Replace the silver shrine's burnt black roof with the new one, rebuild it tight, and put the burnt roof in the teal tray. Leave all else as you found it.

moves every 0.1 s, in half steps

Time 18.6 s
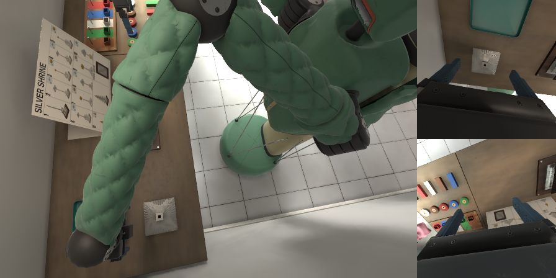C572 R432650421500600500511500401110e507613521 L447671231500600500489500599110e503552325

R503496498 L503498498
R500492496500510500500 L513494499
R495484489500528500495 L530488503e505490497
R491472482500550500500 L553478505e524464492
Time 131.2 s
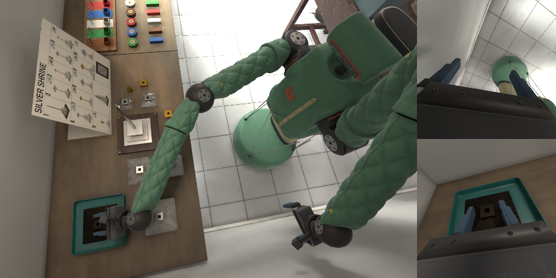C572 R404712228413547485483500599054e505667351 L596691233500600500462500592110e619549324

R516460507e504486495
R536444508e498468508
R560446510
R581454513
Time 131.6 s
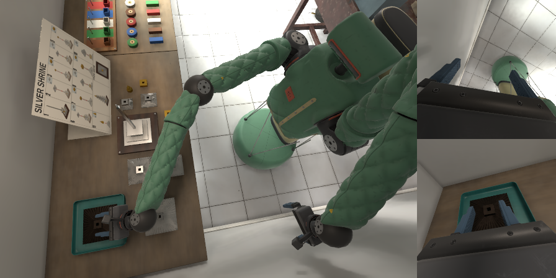C572 R412702229413547485483500599054e503657355 L596691233500600500462500592110e619549324

R599474516
R607490513
R610496514
R610502514499502498500
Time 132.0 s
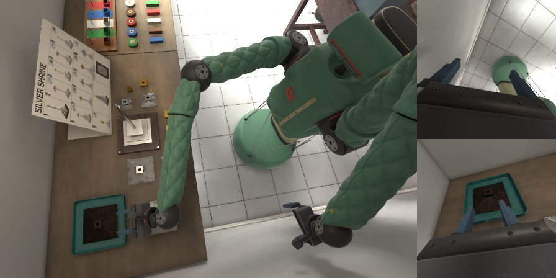C572 R433699231413546485483500598054e501648363 L597691233500600500462500592110e619549324

R608506515e503486501
R607512513e505490497
R605514512e506494491
R589518510
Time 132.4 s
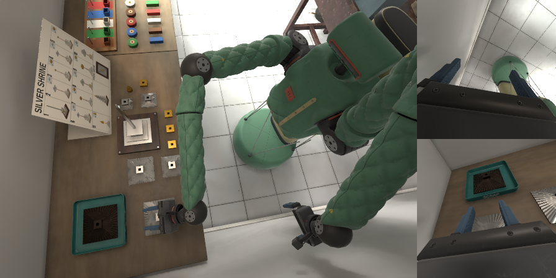C572 R456702234413547485483500599054e501643365 L597691233500600500462500592110e619549324

R569520509
R538524504
R510522501
R497514502
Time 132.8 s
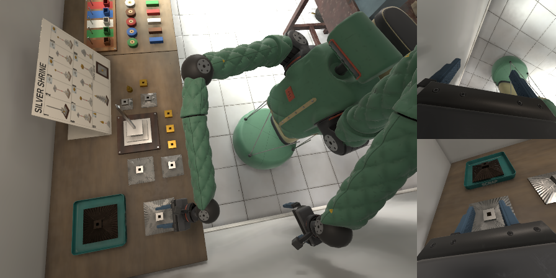C572 R465706235413547485483500599054e501644364 L596691233500600500462500592110e619549324

hold
hold
hold
hold
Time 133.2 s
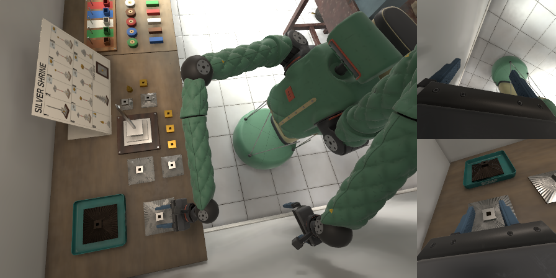C572 R464708235413547485484500599054e501644363 L597691233500600500462500592110e619549324

hold
R500498500
hold
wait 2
R501504502
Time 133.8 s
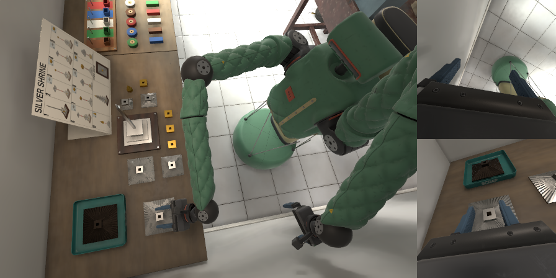C572 R464708235413547485484500599054e501644363 L596691233500600500462500592110e619549324

R499514503
R499520503500498500500
R499518503
R499510503
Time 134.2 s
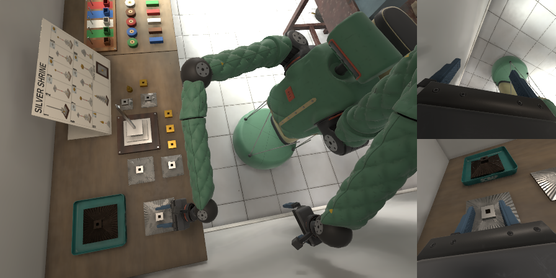C572 R464712235413547485483500599054e501647363 L596691233500600500462500592110e619549324

R501502502500498500460
R501498502500498500460
R501496502500500500460
R501496502500500500470
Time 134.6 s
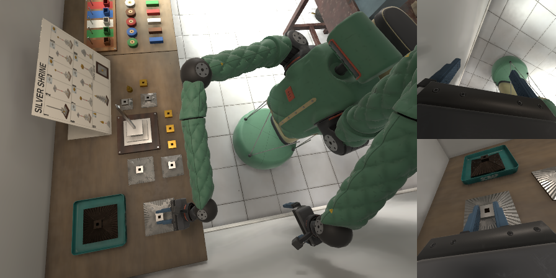C572 R464713235413547484482500598029e501647363 L597691233500600500462500592110e619549324

hold
hold
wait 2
R502478503
R499456506
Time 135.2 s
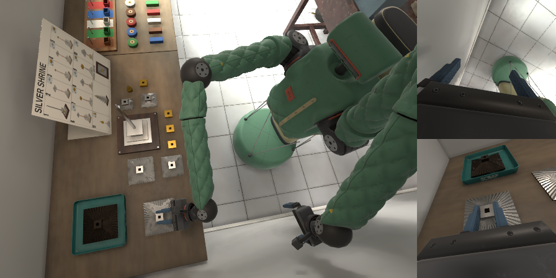C572 R464712234413547484482500598029e501647363 L596691233500600500462500592110e619549324

R494432518e500470514
R491420534e494460532
R484410550e489454547
R479408560500502500500
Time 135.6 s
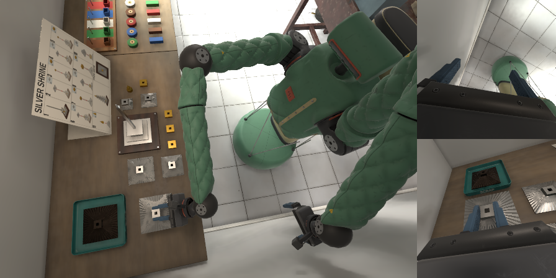C572 R462696241413547484482500598029e499637371 L597691233500600500462500592110e619549324

R476406564
R478408566
R477410569
R475414573e491460569
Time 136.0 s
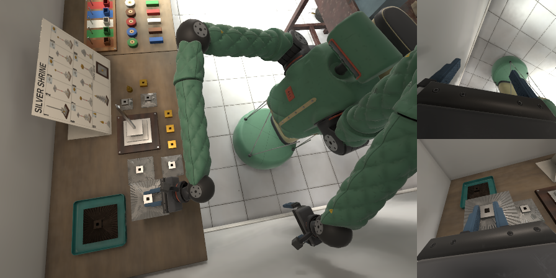C572 R457678254413547485482500598029e497626387 L596691233500600500462500592110e619549323

R475418573e496462569
R476420574e495468571
R475424577e493474573
R472424579e495476574
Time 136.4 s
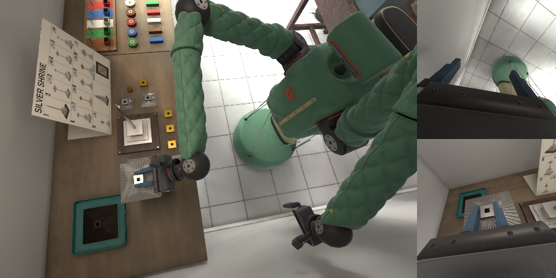C572 R451661270413547485482500598029e496617403 L597691233500600500462500592110e619549323

R472426584e497478578
R470430585e498484579
R471432586e499486578
R469436590e500490580
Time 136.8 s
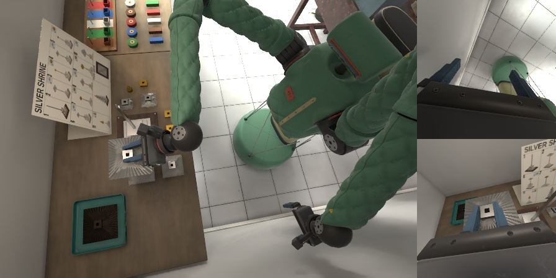C572 R445647288413547485482500598029e497611422 L596691233500600500462500592110e619549323

R470442592e500494580
R470448595e502500582
R467456598e503504583
R467466598e503510583
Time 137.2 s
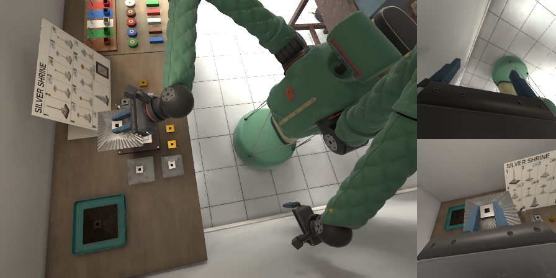C572 R438636307413547485482500598029e498610441 L596691233500600500462500592110e619549323

R465480599e503516583
R470494595500502500500e501522577
R479512565
R491524534
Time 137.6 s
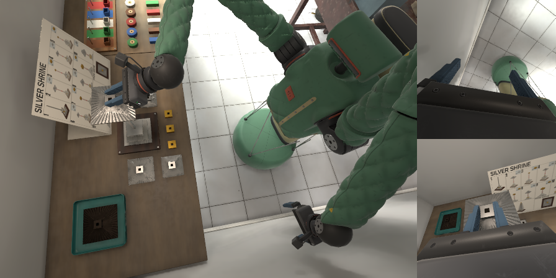C572 R431635326413547485483500599029e499613458 L596691234500600500462500592110e619549323

R497520511
hold
hold
hold
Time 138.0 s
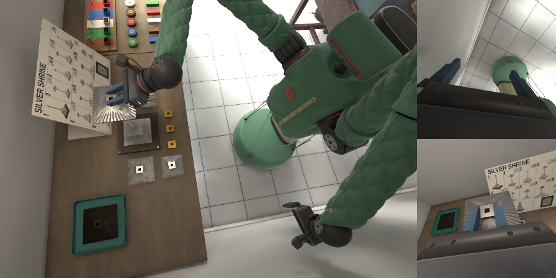C572 R431638328413547485483500599029e499614460 L596691233500600500462500592110e619549323

hold
hold
R503496498
R504496495
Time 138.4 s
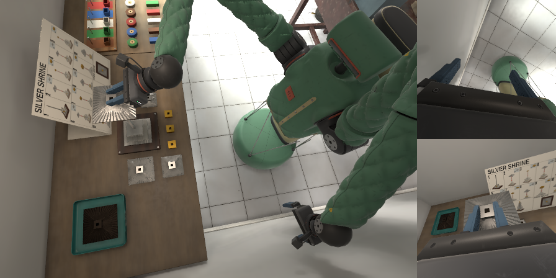C572 R431638328413547485483500599029e499614460 L596691233500600500462500592110e619549323

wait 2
R504496500
hold
R504502500
R503514501
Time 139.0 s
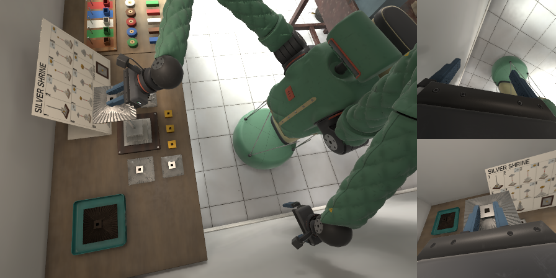C572 R431638327413547485483500599029e499614460 L596691233500600500462500592110e619549323

R502526499499500503500
R502532499
R502540499e490516495
R503546501
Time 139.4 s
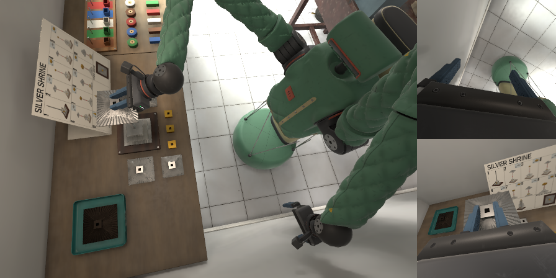C572 R431646327413546485483500599029e497617460 L596691233500600500462500592110e619549323

R504560500
R502578499e480538491
R502590499e480540491
R504594500e479544492
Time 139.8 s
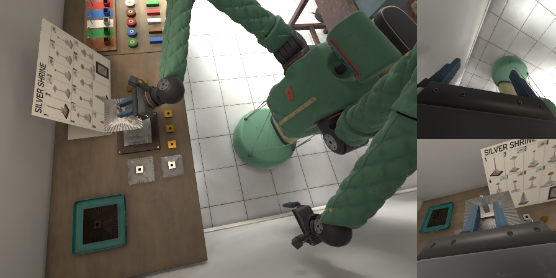C572 R431662327413546485483500599029e494623460 L596691233500600500462500592110e619550323

R504594500e476548489
R503592498e477548486
R503590498e479546485
R504584500e481544488
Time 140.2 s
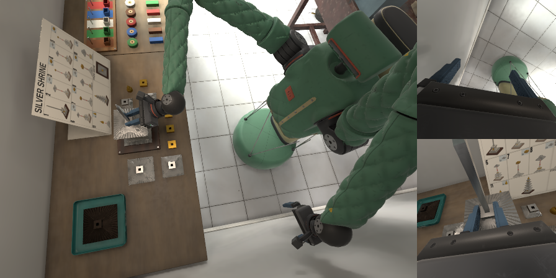C572 R431683327413546485483500599029e490632459 L596691233500600500462500592110e619549323

R504566500e484536486
R502546499
R502524499
R503508501
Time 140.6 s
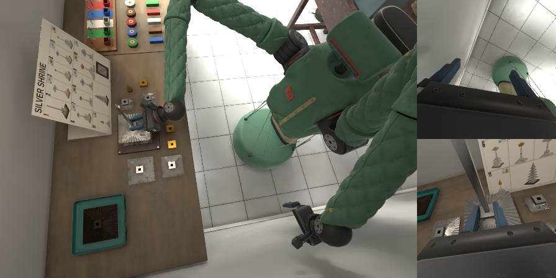C572 R431694327413547485483500599029e488638457 L596691233500600500462500592110e619549323

hold
hold
R502496499500500500525
hold
hold
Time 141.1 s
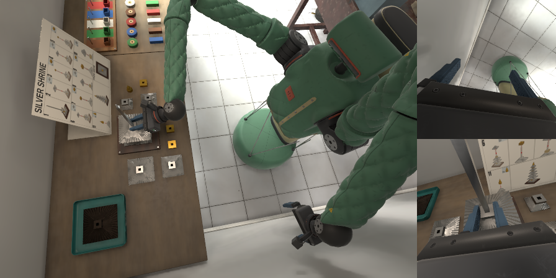C572 R431695327413547485483500599035e488638457 L596691233500600500462500592110e619549323

hold
hold
hold
R507496500
R521490503
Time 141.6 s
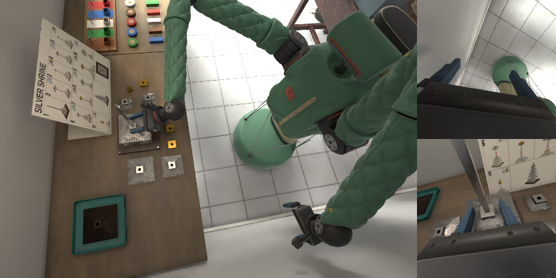C572 R431695327413547485483500599054e488638458 L596691233500600500462500592110e619549323

R538480507
R551470518e508486516
R556468533e513484528
R541476562e518494559
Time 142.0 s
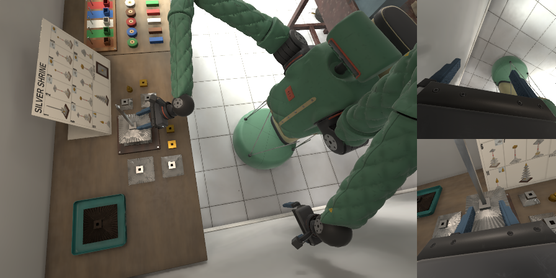C572 R440690332413546485483500599054e490635462 L596691233500600500462500592110e619549323

R520486589e524508587
R500498606e529520602
R490504608e531526603
R487510607502500499500e535534605
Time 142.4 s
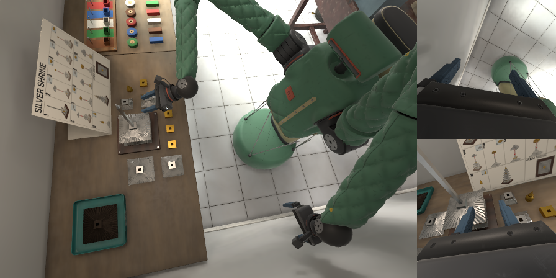C572 R442689352413546485483500599054e497637484 L596691234500600500462500592110e619549323

R485512604e538536599
R484518602e541538592
R482522603e545542590
R480528600e546548589
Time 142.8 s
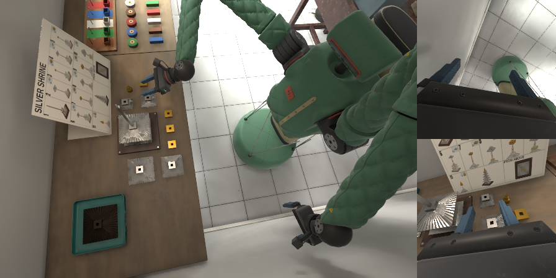C572 R439693372413547485483500599054e507645505 L596691233500600500462500592110e619549323

R478534596e546550582
R476544586e540546564
R475552573e533546553
R477550543e513534525
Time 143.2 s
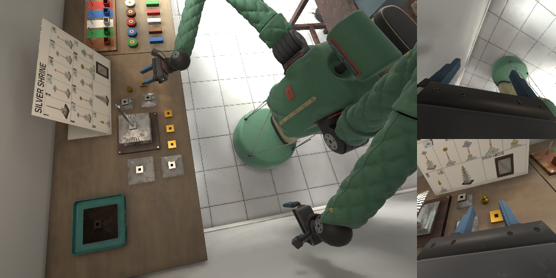C572 R432703393413547485483500599054e516655520 L596691234500600500462500592110e619550322

R482540516e498518504
R490520499
hold
hold
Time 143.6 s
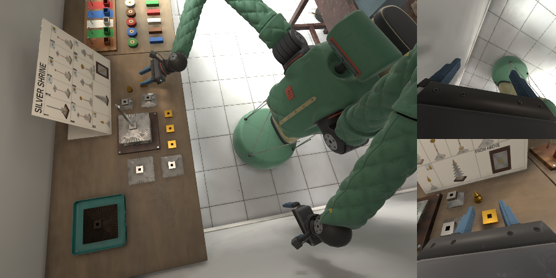C572 R430709395413547485483500599054e516657521 L596691233500600500462500592110e619549322

R503496501
hold
hold
R502512499
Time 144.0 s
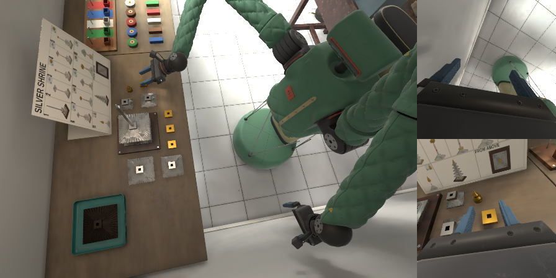C572 R430709396413547485483500599054e516657521 L596691234500600500462500592110e619549322

R503528501
R501534502
R501532502
R502518499
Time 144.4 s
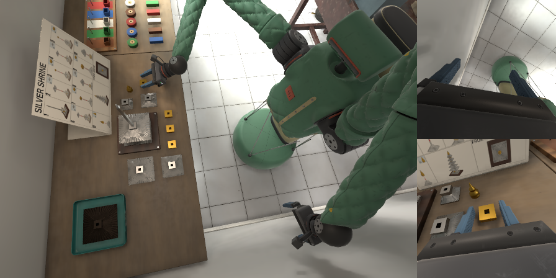C572 R429716396413547485483500599054e515660520 L596691233500600500462500592110e619549322

R503504498500500500460
R503496498500500500460e496492493
R502496499500498500460
R502496499500498500460
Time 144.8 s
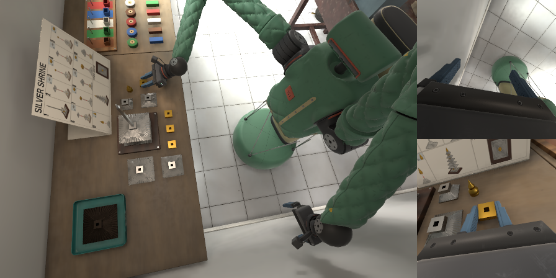C572 R429717396413547485483500598035e515660520 L596691233500600500462500592110e619550323

R503496501500500500490
R503496501500500500490
R502496499500500500490
hold
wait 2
